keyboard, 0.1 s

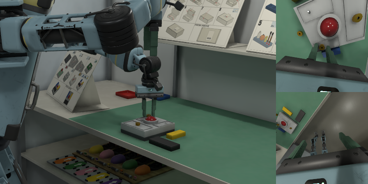R 41 190 1355, 0 100 0, 14 0 -99, 110. L 56 521 1791, 0 100 1, -98 0 -19, 27. Base. Camera 1362, 0 23 97, 100 -2 0

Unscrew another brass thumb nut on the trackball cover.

L> e13 z3
